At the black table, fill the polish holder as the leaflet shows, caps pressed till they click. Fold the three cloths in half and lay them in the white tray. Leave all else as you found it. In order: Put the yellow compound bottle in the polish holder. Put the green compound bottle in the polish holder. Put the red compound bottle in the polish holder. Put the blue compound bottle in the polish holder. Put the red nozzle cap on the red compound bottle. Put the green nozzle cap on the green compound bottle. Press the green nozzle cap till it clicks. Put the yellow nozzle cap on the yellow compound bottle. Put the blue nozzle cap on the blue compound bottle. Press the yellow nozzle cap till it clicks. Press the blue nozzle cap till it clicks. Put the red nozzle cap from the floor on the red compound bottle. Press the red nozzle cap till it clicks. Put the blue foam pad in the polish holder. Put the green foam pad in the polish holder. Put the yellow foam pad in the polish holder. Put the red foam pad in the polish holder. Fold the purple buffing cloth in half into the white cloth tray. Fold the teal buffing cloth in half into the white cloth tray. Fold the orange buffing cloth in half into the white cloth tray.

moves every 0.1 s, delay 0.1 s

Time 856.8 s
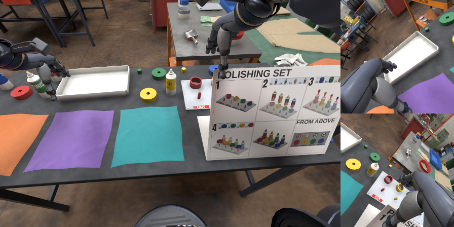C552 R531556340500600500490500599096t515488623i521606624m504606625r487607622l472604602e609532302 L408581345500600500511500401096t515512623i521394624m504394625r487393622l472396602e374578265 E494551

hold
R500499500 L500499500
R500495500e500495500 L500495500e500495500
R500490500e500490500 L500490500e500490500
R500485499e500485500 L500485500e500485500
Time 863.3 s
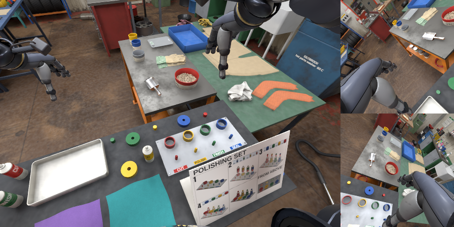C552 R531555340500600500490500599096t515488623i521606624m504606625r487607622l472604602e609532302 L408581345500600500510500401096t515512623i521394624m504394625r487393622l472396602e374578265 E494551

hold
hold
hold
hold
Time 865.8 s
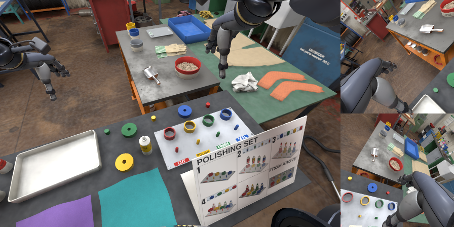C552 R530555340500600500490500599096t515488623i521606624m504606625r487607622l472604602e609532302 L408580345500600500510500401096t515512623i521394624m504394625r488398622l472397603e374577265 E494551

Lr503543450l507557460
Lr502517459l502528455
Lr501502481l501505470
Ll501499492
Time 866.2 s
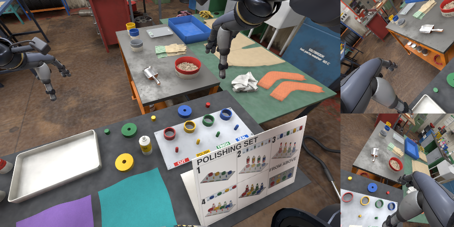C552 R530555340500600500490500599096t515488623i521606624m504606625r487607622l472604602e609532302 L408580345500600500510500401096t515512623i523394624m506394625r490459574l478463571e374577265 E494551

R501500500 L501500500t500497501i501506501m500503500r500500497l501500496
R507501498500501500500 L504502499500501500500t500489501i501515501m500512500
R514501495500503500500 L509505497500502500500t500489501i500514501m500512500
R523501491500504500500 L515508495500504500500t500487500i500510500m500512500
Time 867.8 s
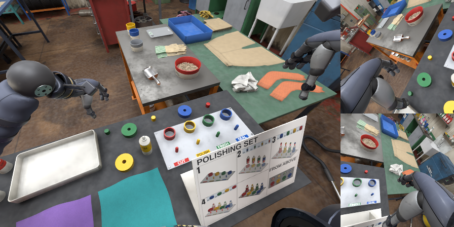C552 R580557324500600500521500598096t515488623i521606624m504606625r487607622l472604602e636545261 L439597335500600500483500401066t515493624i524413626m506413625r490460566l478461560e380589267 E494551

R541502486500507499500 L526513492500506499500
R541502486500508500500 L526514492500506499500
R541501486500508500500e500513466 L526514491500507500500
R542501486500508500500e498514470 L525513491500507500500
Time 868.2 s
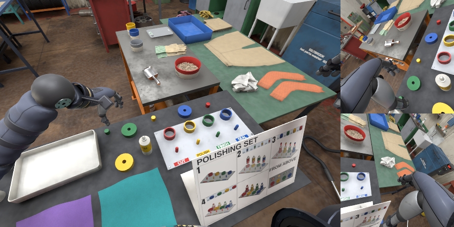C552 R597558317500600500532500595096t515488623i521606624m504606625r487607622l472604602e638550243 L451603331500600500474500404066t515494625i524413626m506413625r490460566l478461560e385593269 E494551

R542501486500508500500 L525513491500507500500
R541502486500507499500 L526514492500506500500
R540502485499507499500 L526514492500506500500
R537501486500507500500 L524512492500506500500
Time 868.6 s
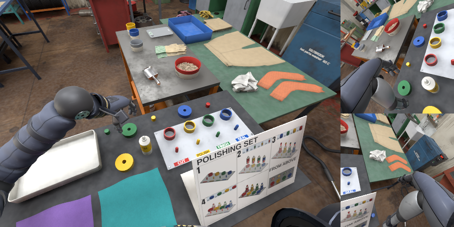C552 R616559311500600500542500591096t515488623i521606624m504606625r487607622l472604602e637556230 L462609328500600500464500407066t515494625i524413626m506413625r490460566l478461560e390598271 E494551

R534501488500507500500e496508484 L521511493500506500500
R527501491500505499500 L516509495500504500500
R519501494500504499500 L512507496500503500500
R510500497 L506504498
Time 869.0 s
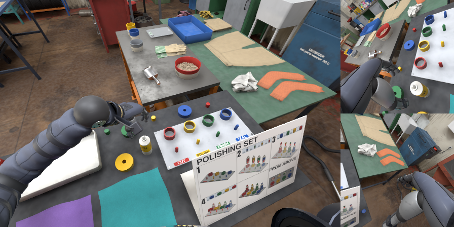C552 R630559306500600500551500586096t515488623i521606624m504606625r487607622l472604602e635559223 L471613325500600500457500410066t515494625i524413626m506413625r490460566l478461560e395601273 E494551

hold
hold
R499500500
hold
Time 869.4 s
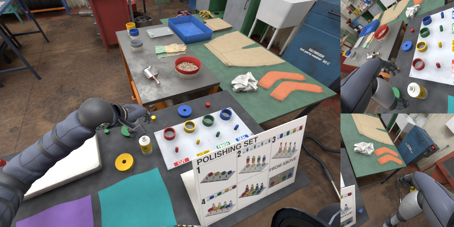C552 R633559305500600500552500585096t515488623i521606624m504606625r487607622l472604602e635559222 L473614324500600500455500410066t515494625i524413626m506413625r490460566l478461560e396602273 E494551

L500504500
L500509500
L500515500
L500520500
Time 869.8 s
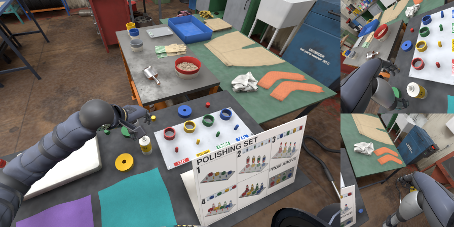C552 R633559305500600500552500585096t515488623i521606624m504606625r487607622l472604602e635559221 L473616324500600500455500410066t515494625i524413626m506413625r490460566l478461560e395603272 E494551

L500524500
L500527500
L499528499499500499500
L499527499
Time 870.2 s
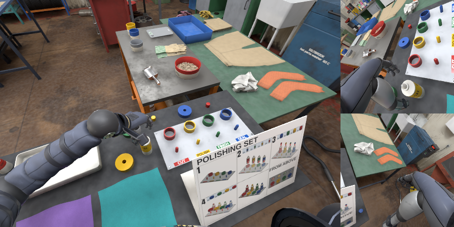C552 R633559305500600500552500585096t515488623i521606624m504606625r487607622l472604602e635559222 L473626324500600500455500410066t515494625i524413626m506413625r490460566l478461560e395606267 E494551

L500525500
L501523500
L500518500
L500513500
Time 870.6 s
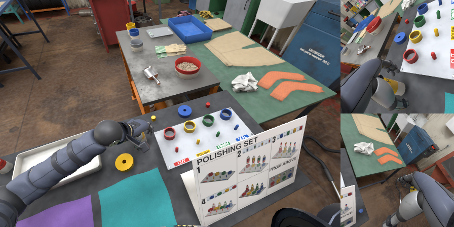C552 R633559305500600500552500585096t515488623i521606624m504606625r487607622l472604602e635559222 L473637324501600499455499410066t515494625i524413626m506413625r490460566l478461560e395609262 E494551

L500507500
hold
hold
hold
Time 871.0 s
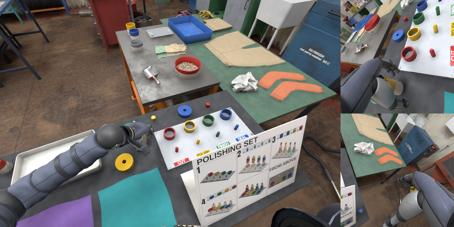C552 R633559305500600500552500585096t515488623i521606624m504606625r487607622l472604602e635559222 L473641324500600499455500410066t515494625i524413626m506413625r490460566l478461560e395610261 E494551

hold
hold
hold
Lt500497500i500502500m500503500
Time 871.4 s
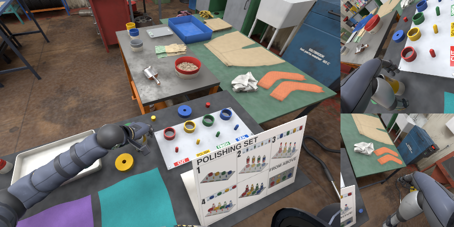C552 R633559305500600500552500585096t515488623i521606624m504606625r487607622l472604602e635559222 L473641324501600499455500410066t515494625i524413626m506413625r490460566l478461560e395610261 E494551

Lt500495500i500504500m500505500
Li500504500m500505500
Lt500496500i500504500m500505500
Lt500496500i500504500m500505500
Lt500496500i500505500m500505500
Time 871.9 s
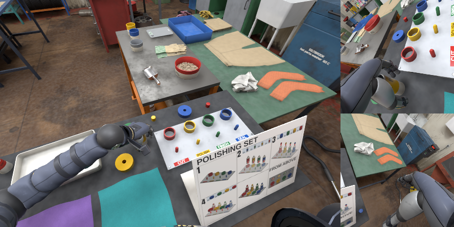C552 R633559305500600500552500585096t515488623i521606624m504606625r487607622l472604602e635559222 L473641324501600499455500410056t515489625i524417626m506418625r490460566l478461560e395610261 E494551

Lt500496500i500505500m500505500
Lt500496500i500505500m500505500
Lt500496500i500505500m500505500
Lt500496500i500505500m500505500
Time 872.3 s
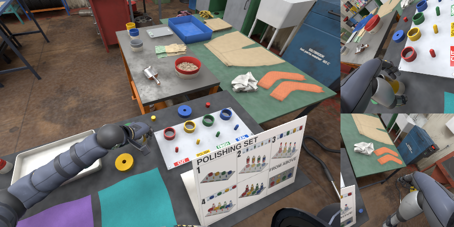C552 R633559305500600500552500585096t515488623i521606624m504606625r487607622l472604602e635559222 L473641324501600499455500410045t515484625i524423626m506425625r490460566l478461560e395610261 E494551

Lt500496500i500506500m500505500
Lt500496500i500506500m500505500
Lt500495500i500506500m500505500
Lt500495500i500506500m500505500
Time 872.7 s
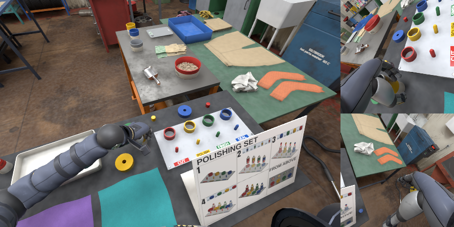C552 R633559305500600500552500585096t515488623i521606624m504606625r487607622l472604602e635559222 L473641324501600499455500410034t515480625i524430626m506431625r490460566l478461560e395610261 E494551

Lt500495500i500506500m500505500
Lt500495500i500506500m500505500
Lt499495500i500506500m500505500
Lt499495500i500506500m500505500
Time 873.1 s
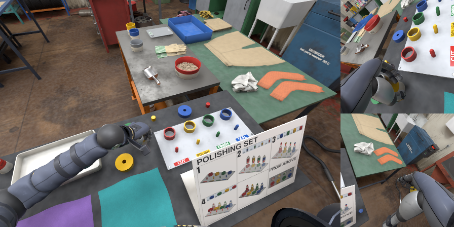C552 R633559305500600500552500585096t515488623i521606624m504606625r487607622l472604602e635559222 L473641324500600499455500410021t516474625i524437626m506437625r490460566l478461560e395610261 E494551

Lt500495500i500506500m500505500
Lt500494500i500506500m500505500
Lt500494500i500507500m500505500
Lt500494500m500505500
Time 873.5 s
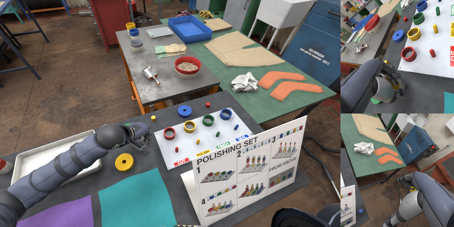C552 R633559305500600500552500585096t515488623i521606624m504606625r487607622l472604602e635559222 L473641324500600499455500410008t515468625i524445626m506444626r490460566l478461560e395610261 E494551

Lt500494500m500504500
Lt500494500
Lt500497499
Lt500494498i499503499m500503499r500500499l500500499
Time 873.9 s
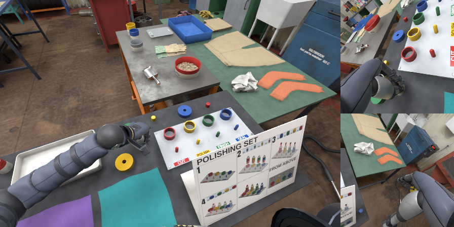C552 R633559305500600500552500585096t515488623i521606624m504606625r487607622l472604602e635559222 L473641324500600499455500410000t515461625i524449626m506449626r490460566l478461560e395610261 E494551

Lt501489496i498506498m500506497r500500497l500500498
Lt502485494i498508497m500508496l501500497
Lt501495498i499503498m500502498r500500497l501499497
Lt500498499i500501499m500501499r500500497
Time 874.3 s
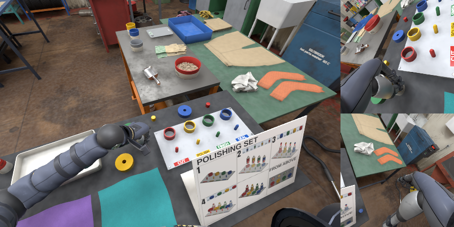C552 R633559305500600500552500585096t515488623i521606624m504606625r487607622l472604602e635559222 L473641324500600499455500410000t515458624i524451625m507451625r490460563l479461557e395610261 E494551

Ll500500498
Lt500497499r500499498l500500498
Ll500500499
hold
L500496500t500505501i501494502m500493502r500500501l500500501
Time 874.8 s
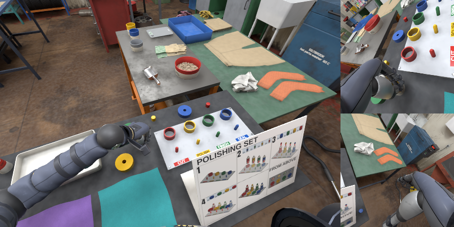C552 R633559305500600500552500585096t515488623i521606624m504606625r487607622l472604602e635559222 L473641324500600499455500410000t515459624i524450625m507450625r490459560l479460554e395610261 E494551

L500492499t500522502i502477503m501481502r500500503l500500502
L500486499t500534501i501465501m500465501r500500504
L500481499t500531499i499470498m499473499l500500502
L500477499i498481497m499479498r500500502l500500502
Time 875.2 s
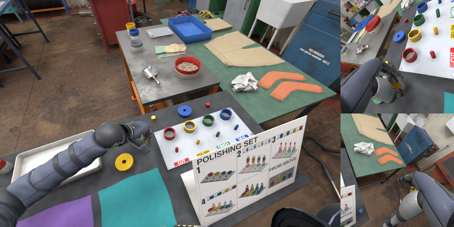C552 R633559305500600500552500585096t515488623i521606624m504606625r487607622l472604602e635559222 L473638324500600500456500410033t515478626i526429628m507431627r490459563l478460556e395609262 E494551

L500475500501501500500r500500502
L500475501l500500501
L498476504500500501500t500501500m500499500l501500501
L493482510
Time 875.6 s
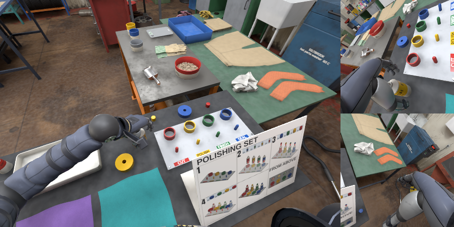C552 R633559305500600500552500585096t515488623i521606624m504606625r487607622l472604602e635559222 L473627324501600501455501411070t515496624i524410625m506410625r490459565l478460558e395606266 E494551

L489489516
L487495519l500501501
L487498518
L490499514
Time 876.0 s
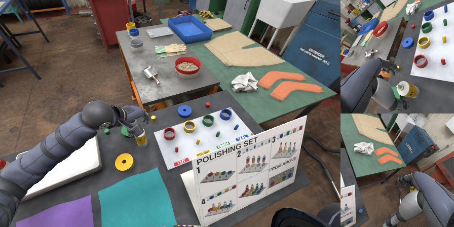C552 R633559305500600500552500585096t515488623i521606624m504606625r487607622l472604602e635559221 L469622330500600500455500411071t515496624i524410625m506410625r490459566l479460559e394603270 E494551

L493499510
L496500505
L499500502
L500500500
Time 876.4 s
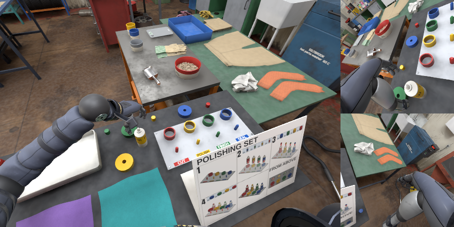C552 R633559305500600500552500585096t515488623i521606624m504606625r487607622l472604602e635559221 L466621335500600500455500411071t515496624i524410625m506410625r490459566l478461560e393602270 E494551

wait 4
L500501500
L500503500
L500505500
L500506500
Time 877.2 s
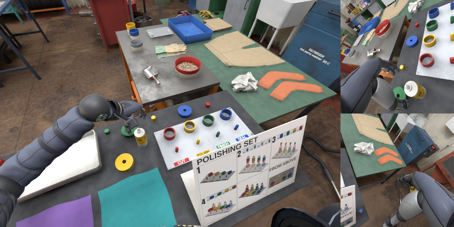C552 R633559305500600500552500585096t515488623i521606624m504606625r487607622l472604602e635559221 L466622335500600500455500411071t515496624i524410625m506410625r490459566l478461560e393602270 E494551

L500506499
L500506499
L500506500
L500505500
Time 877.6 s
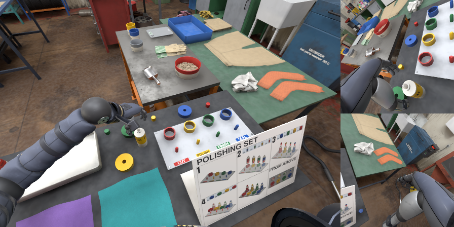C552 R633559305500600500552500585096t515488623i521606624m504606625r487607622l472604602e635559221 L466624334500600500455500411071t515496624i524410625m506410625r490459566l478461560e393603269 E494551

L500505500
L500506500
L500506500
L500505499
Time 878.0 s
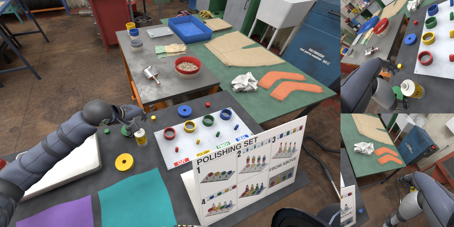C552 R633559305500600500552500585096t515488623i521606624m504606625r487607622l472604602e635559221 L466627335500600500455500411071t515496624i524410625m506410625r490459566l478461560e393604268 E494551

L500505499
L500506500
L500506500
L500506500
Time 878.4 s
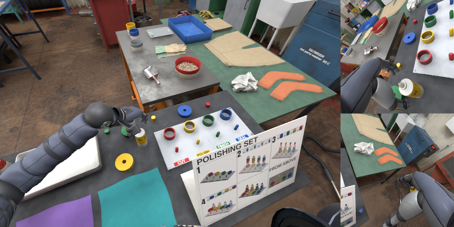C552 R633559305500600500552500585096t515488623i521606624m504606625r487607622l472604602e635559222 L466629334500600500455500411071t515496624i524410625m506410625r490459566l478461560e393604267 E494551

L500506500
L500506499
L500505499
L500505500
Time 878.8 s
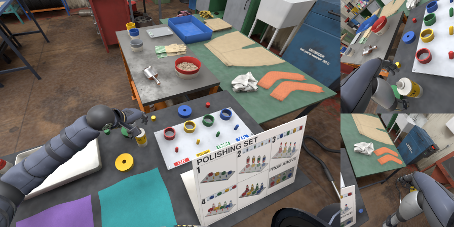C552 R633559305500600500552500585096t515488623i521606624m504606625r487607622l472604602e635559221 L466632334500600500455500411071t515496624i524410625m506410625r490459566l478461560e393605266 E494551

L500505500e498498499
L500506500
L500505500
L500506499500500499500
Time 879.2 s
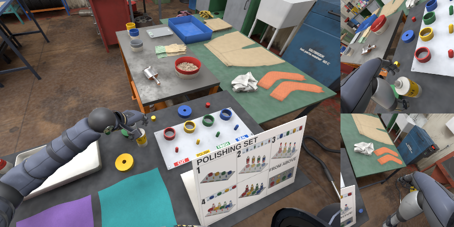C552 R633559305500600500552500585096t515488623i521606624m504606625r487607622l472604602e635559221 L466635334500600500455500411071t515496624i524410625m506410625r490459566l478461560e393605265 E494551

L500506500
L500506500
L501505499
L500505499
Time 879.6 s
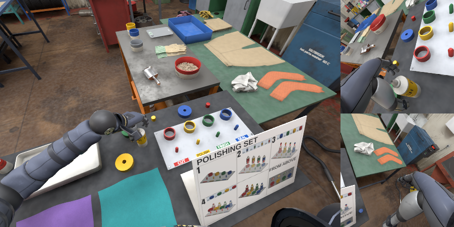C552 R633559305500600500552500585096t515488623i521606624m504606625r487607622l472604602e635559221 L466637334500600500455500411071t515496624i524410625m506410625r490459566l478461560e393606264 E494551

L500506500
L500506500
L500505500
L500505500
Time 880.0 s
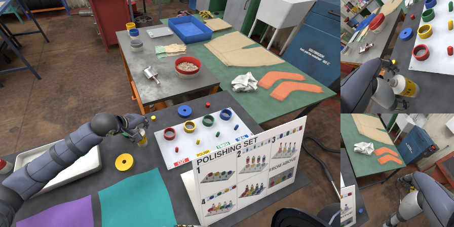C552 R633559305500600500552500585096t515488623i521606624m504606625r487607622l472604602e635559221 L466640334500600500455500411071t515496624i524410625m506410625r490459566l478461560e393607263 E494551

hold
hold
hold
Lt500493500i500506500m500505500
hold
